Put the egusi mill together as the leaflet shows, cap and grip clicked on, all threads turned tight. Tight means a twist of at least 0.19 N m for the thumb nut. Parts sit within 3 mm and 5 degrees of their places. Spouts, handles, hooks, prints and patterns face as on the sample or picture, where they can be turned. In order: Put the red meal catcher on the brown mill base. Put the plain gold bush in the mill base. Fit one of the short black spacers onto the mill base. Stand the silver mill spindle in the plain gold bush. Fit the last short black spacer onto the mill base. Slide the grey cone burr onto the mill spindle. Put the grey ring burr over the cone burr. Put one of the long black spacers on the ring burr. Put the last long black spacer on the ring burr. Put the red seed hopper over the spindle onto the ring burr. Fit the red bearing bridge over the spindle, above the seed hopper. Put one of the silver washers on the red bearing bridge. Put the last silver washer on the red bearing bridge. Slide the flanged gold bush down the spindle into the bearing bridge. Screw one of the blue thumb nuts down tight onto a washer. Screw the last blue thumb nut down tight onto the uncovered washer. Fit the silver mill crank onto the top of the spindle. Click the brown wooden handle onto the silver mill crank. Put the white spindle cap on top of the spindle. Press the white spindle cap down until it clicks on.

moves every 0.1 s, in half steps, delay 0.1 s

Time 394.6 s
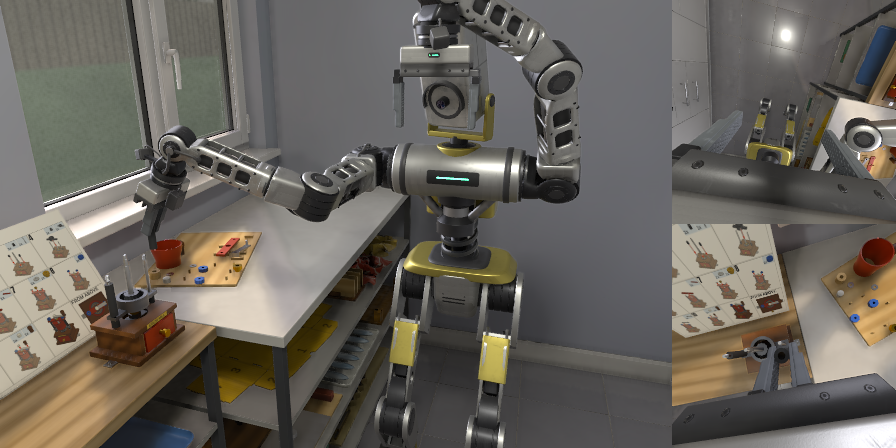C519 R398594522456588517536500593015e488575515 L542535479500600500407500536110e599515506

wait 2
R490502499
R480504498
R474514496
R476522497
R486524498
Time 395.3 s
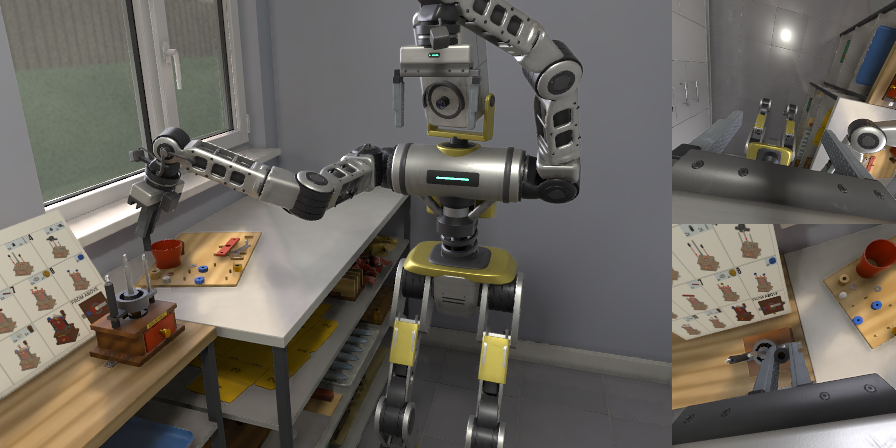C519 R394595522456588517536500593015e485575516 L542535479500600500407500536110e599515506

R496518499
R501510498
hold
hold
hold
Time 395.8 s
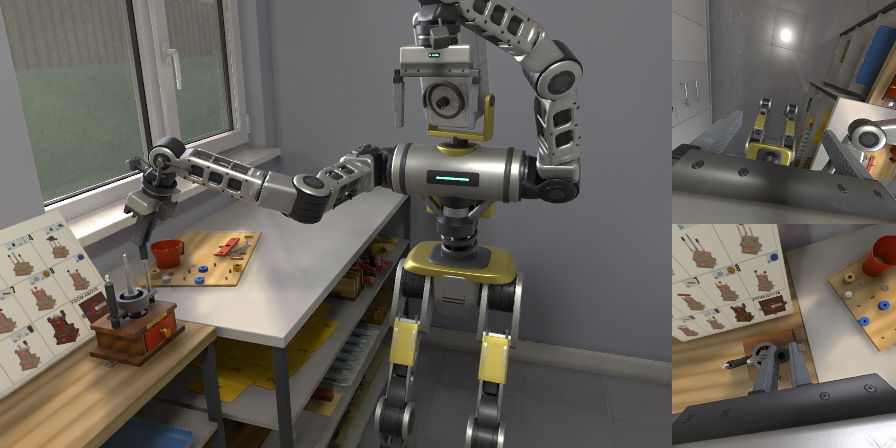C519 R393599521456588517536500593015e484577517 L542535479500600500407500536110e599515506

R500502500
R500504500
R500506500
R500508500
hold
hold
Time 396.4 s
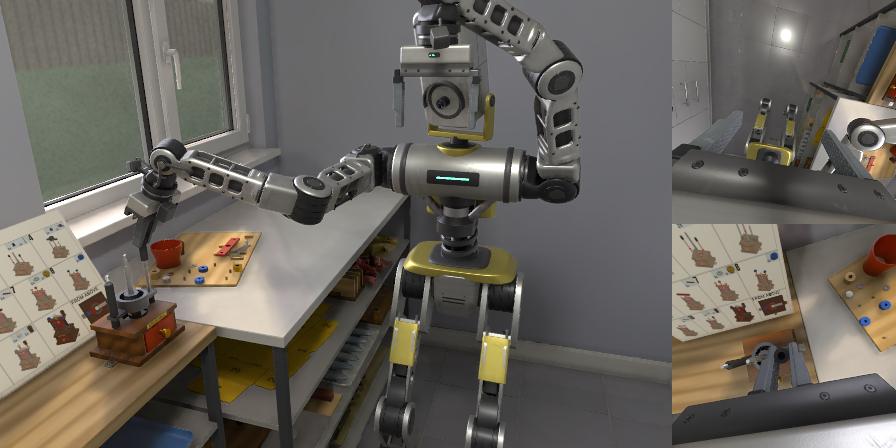C519 R393600521456588517536501593015e484577517 L542535479500600500407500536110e599515506

hold
R499504502
R497502501
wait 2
R501500498
hold
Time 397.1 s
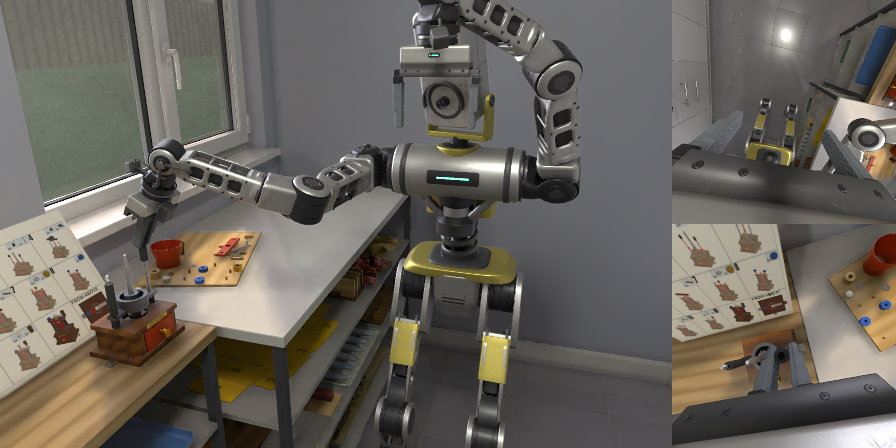C519 R392601522456588517536500593015e484577517 L542535479500600500407500536110e599515506

hold
R502500501
hold
R499500502
R497502501
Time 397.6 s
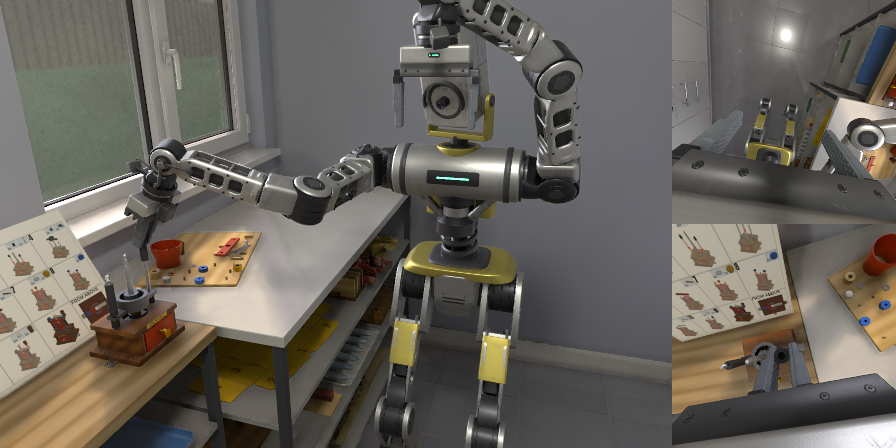C519 R393600521456588517536500593015e484577517 L542535479500600500407500536110e599515506

R500504500
hold
hold
hold
R500510500
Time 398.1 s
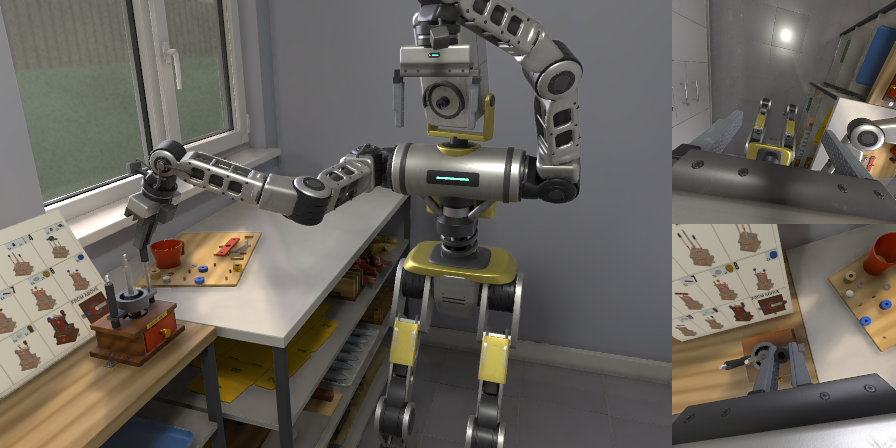C519 R393601521456588517536500593015e484577517 L542535479500600500407500536110e599515506

R500526500
R500548500
R500566500
R500566500
R500554500
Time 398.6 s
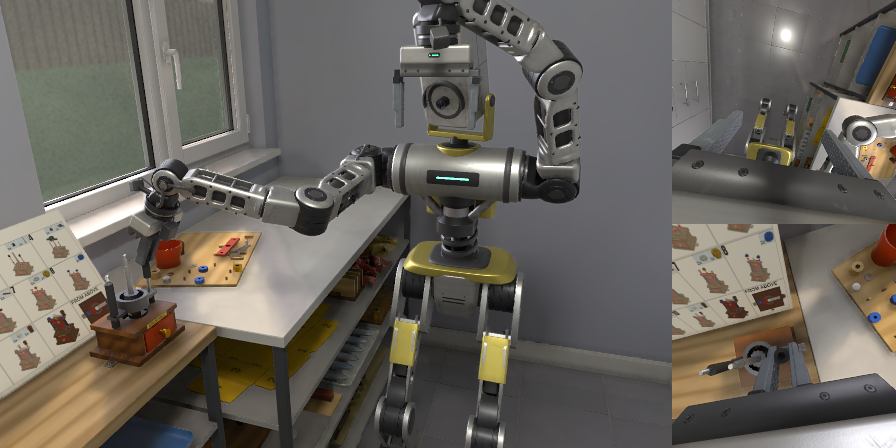C519 R393613522456588517536500593015e486583516 L542535479500600500407500536110e599515506

R500538500
R500522500
R500510500
hold
hold
hold
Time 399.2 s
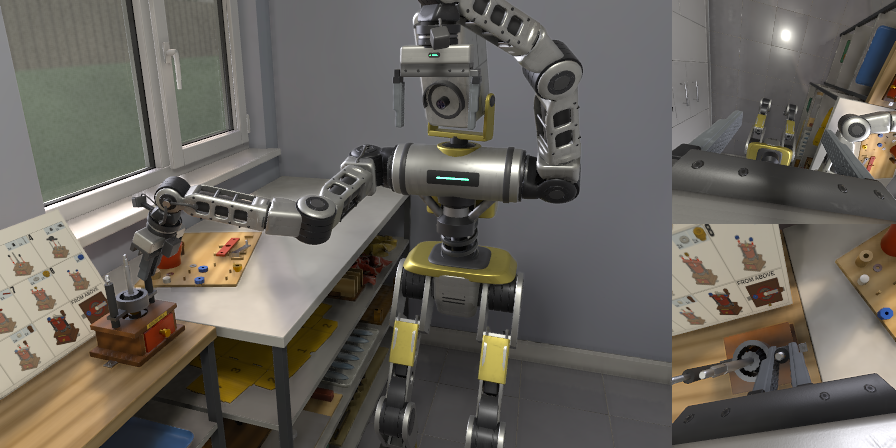C519 R393620522456588517536500593015e487588516 L542535479500600500407500536110e599515506

R500502500500500500511
hold
hold
hold
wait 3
R500486500
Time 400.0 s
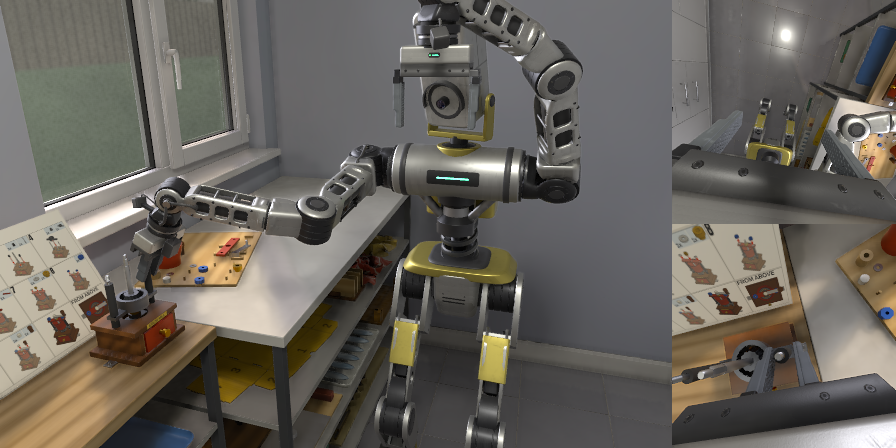C519 R393620521456588517536500593026e487588516 L542535479500600500407500536110e599515506

R500470500
R500446500
R499426502e487466502
R497412510
R495416523501498498540
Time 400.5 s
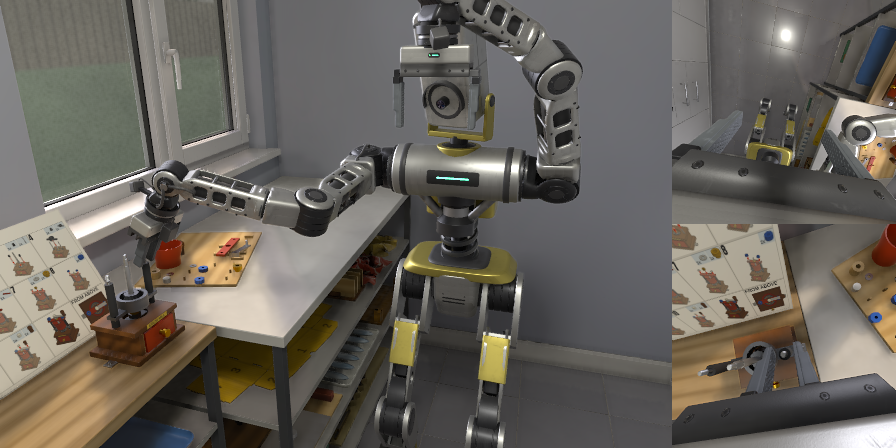C519 R393607522456588517536500593026e484580517 L542535479500600500407500536110e599515506

R489450555499500497540
R482492584499500497540
R477524600499500496540
R479538600499500496500
R479542598499500496500
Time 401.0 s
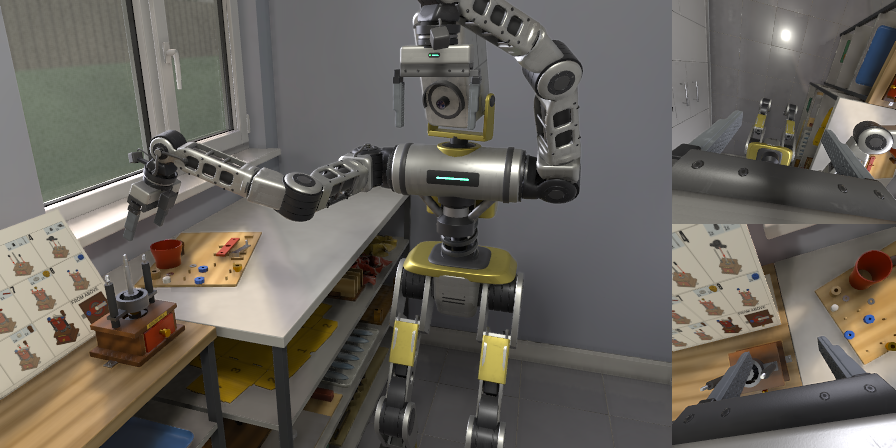C519 R389600538458589516536500593104e478576520 L542535479500600500407500536110e599515506

R479540598499500496500
R479542598499500496500
R479542598499500497500
R479542598497502497500
R479540598497502495500
